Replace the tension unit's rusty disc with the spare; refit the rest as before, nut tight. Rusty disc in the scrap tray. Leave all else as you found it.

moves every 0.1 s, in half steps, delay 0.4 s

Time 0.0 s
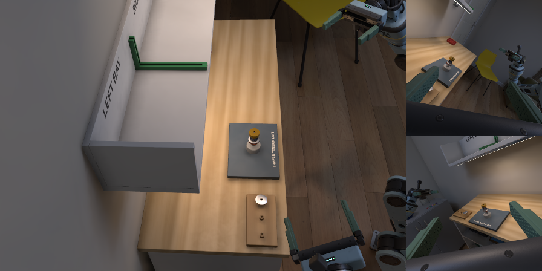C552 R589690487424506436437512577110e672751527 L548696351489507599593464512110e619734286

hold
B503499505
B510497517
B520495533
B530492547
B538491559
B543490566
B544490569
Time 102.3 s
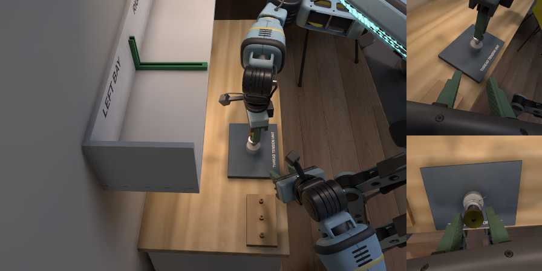C552 R524734432500600500480500598037e549678505 L539725394474562574594500533041e589725294

R500500500500388500500
R500500498500386498500
R500500500500388498500e500502500
R500500500500388498500
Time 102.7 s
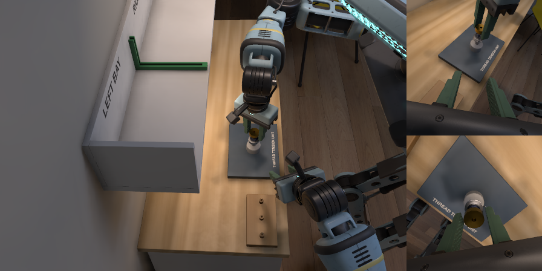C552 R524734432500600500414500551037e548681505 L539725394474562574594500533041e589725294

R500500500500388498500
R500502500500388498500
R498500500498388500500
R500500500498388500500
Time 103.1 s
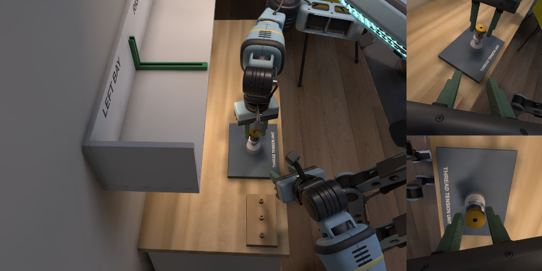C552 R525734432500600500405500470037e548682505 L539725394474562574594500533041e589725294

R500500500500388498500
R500500500500388498500e500500500
R500500500500388500500
R500498500500388500500
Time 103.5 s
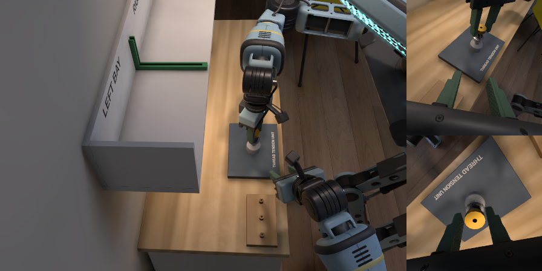C552 R524734432500600500458500409037e548684505 L539725394474562574594500533041e589725294

R500498500500394500463
R500500500500426500500
R500502500500464500500
R500502500500494498500
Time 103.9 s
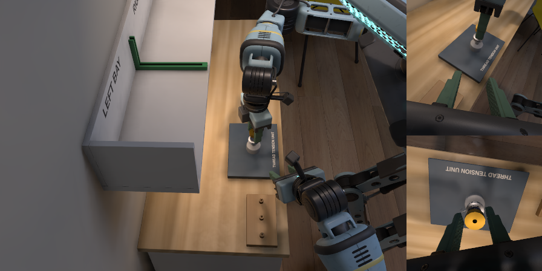C552 R524734432500600500539500408037e548685505 L539725394474562574594500533041e589725294

R500502500500518498500
R500502500500556500500
R500502500500592502500e500488498
R500502500502608502500
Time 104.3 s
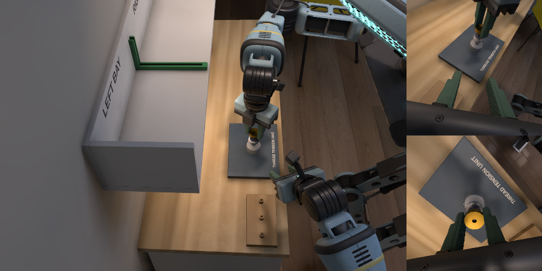C552 R524734432500600499582500443028e548686505 L539725394474562574594500533041e589725294

R500502500502612500500
R500502500500612500500
R500502502502612502500
R500502502502612502500
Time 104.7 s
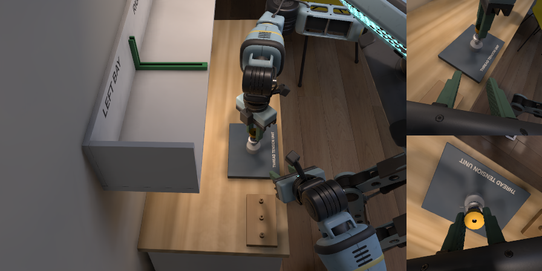C552 R524734432500600500555500416028e548685505 L539725394474562574594500533041e589725294

R500502502500614500500e502488502
R500502502500614500500
R500502502500612500500
R501500504502612502500
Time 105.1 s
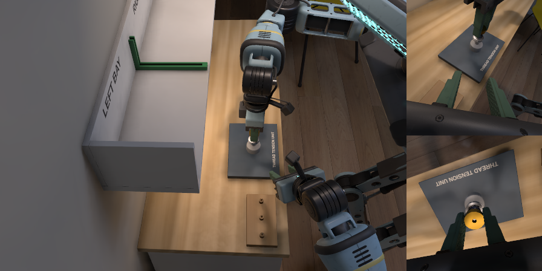C552 R524734432500600500475500403028e548684505 L539725394474562574594500533041e589725294

R501500504502612502500
R501500504502612500500
R502500502500612500500
R502500502500612500500e502488502
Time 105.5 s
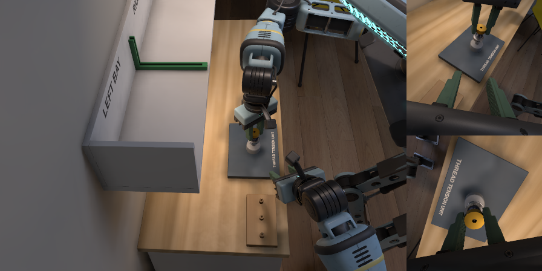C552 R524734431500600499411500454028e548682505 L539725394474562574594500533041e589725294

R502500502500612500500
R502500502502614500500
R502500502502614502500
R502500502502612502500
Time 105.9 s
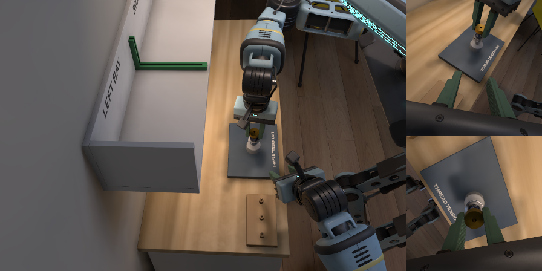C552 R524734432500600500406500535027e548682505 L539725394474562574594500533041e589725294

R502500502502612500500e502484498
R502500502502612500500
R502500502502612500500
R502500502502612500500
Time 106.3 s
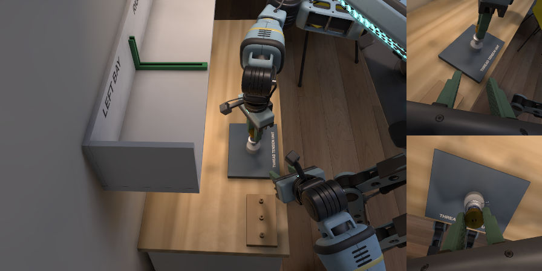C552 R524734432500600499464501593027e548679505 L539725394474562574594500533041e589725294

R502500502502612500500e503482497
R502500502502612500500
R502500502502604500500
R502500502502566500500
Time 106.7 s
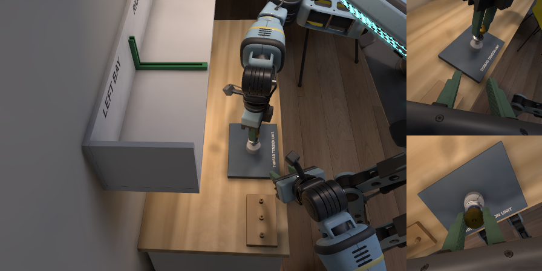C552 R524734432500600499545501589027e549677505 L539725394474562574594500533041e589725294

R502500502502524500500
R502500502502504500500
hold
R502500502502500500510
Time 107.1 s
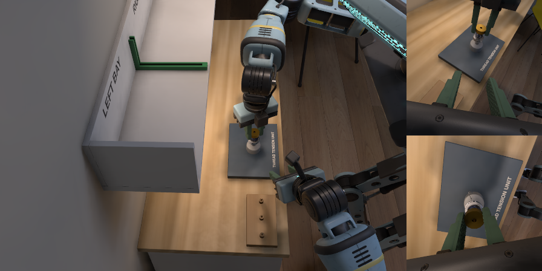C552 R524734432500600499596500529027e549674505 L539725394474562574594500533041e589725294

hold
R500500502
hold
R500500500500492500500
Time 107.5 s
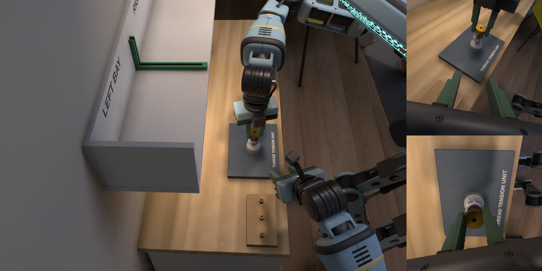C552 R524734431500600499598500518027e549674505 L539725394474562574594500533041e589725294

R500500500500456500500
R500500500500418500500
R500500500500400500500
R500500500500396500500
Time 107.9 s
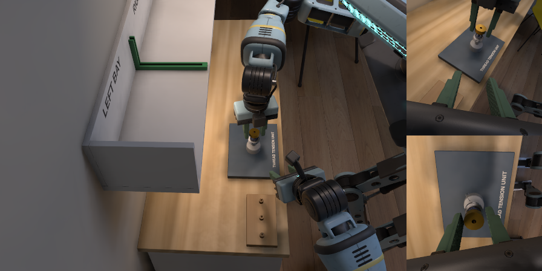C552 R524734432500600500598500518037e550674505 L539725394474562574594500533041e589725294

R500500500500396498500e500506502
R500500500500396498500
R500500498500396500500
R500500498500398500500
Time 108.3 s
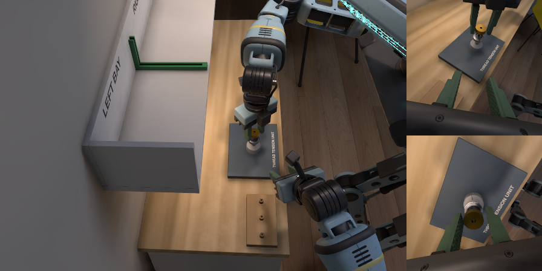C552 R524734432500600500577500563037e549676505 L539725394474562574594500533041e589725294

R500500500500398498500
R500500500500396498500
R500500500498396500500e500506502
R500502500498396500500
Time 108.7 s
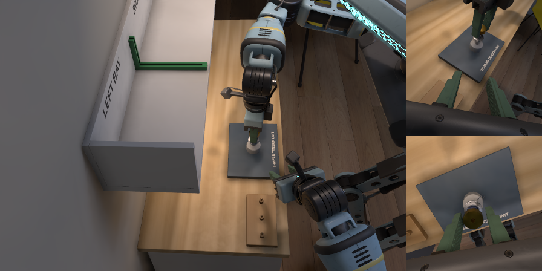C552 R524734432500600500511500599037e549678505 L539725394474562574594500533041e589725294

R500502500500396500500
R500500500500396498500
R500498500500396498500
R500500500500398500500
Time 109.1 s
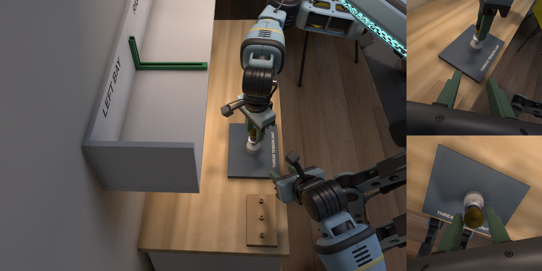C552 R524734432500600500438500579037e548680505 L539725394474562574594500533041e589725294

R500502500500396500500e500500500
R500500500500396498500
R500498500500396498500
R500500500500402500463
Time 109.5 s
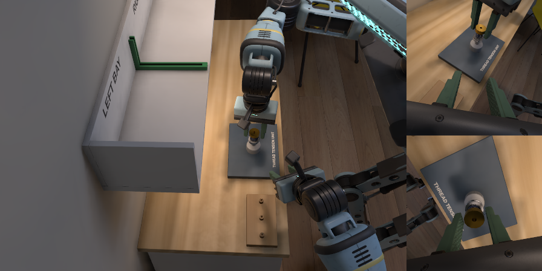C552 R524734432500600500401500513037e548682505 L539725394474562574594500533041e589725294

R500500500500434500500
R504500501500468498500
R504500501500494498500
R504500501500516498500
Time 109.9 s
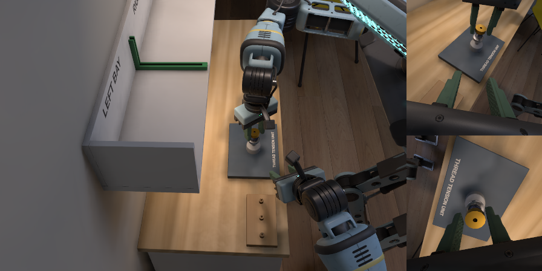C552 R524734432500600500420500440037e548683505 L539725394474562574594500533041e589725294

R504500501500556500500
R504500501500592500500
R504500501500610500500e500488498
R502500500500614500500
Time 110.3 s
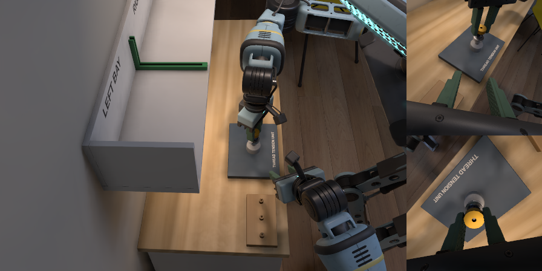C552 R524734432500600500442500419028e548684505 L539725394474562574594500533041e589725294

R502500500500614500500
R502500500500612502500
R502500500500612502500
R502500500502612502500e502484500
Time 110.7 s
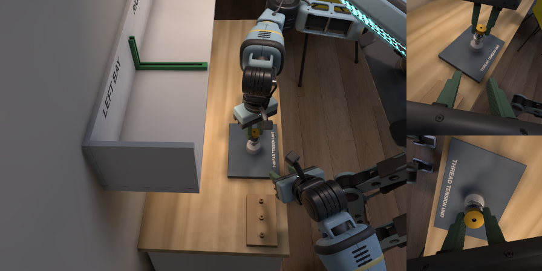C552 R524734432500600500407500463028e548683505 L539725394474562574594500533041e589725294

R502500500502612500500
R500500500502612500500
R500500502502612500500
R500500502502610502500
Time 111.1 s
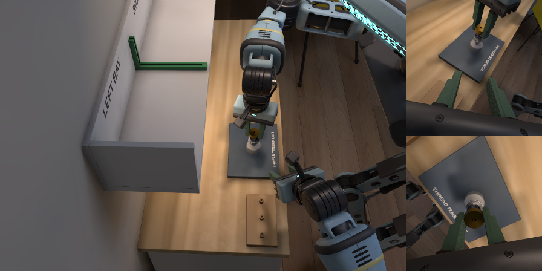C552 R524734432500600499410500544028e548681505 L539725394474562574594500533041e589725294

R500500502502612502500
R500500502502612500500e504482501
R500500502502612500500
R499500504502612500500
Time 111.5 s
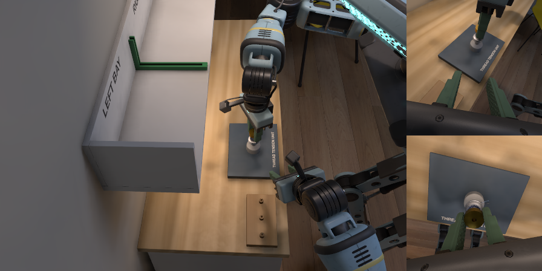C552 R524734432500600499472501596028e549679505 L539725394474562574594500533041e589725294

R499500504502612500500
R501500504502604500500
R501500504502566500500
R501500504500526500500
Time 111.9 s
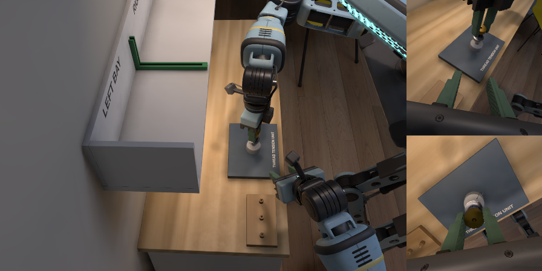C552 R524734431500600499552501585028e549676505 L539725394474562574594500533041e589725294

R501500504500508500500
hold
R501500504502508500500
R501500504502526500500
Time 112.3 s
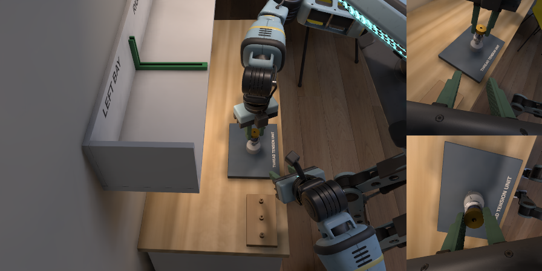C552 R524734431500600500594500534028e549675505 L539725394474562574594500533041e589725294

R501500504502544500500
R502500502500534500500
hold
hold
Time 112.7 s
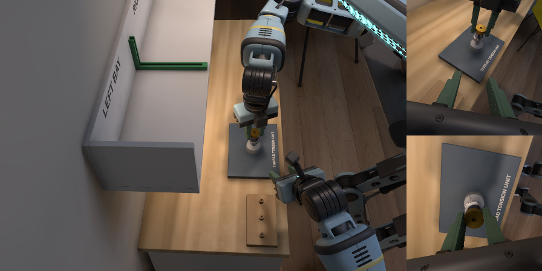C552 R524734431500600499595500531028e549675505 L539725394474562574594500533041e589725294

R502500502500504498510
R502500502500504498508
R502500500500502500500
hold
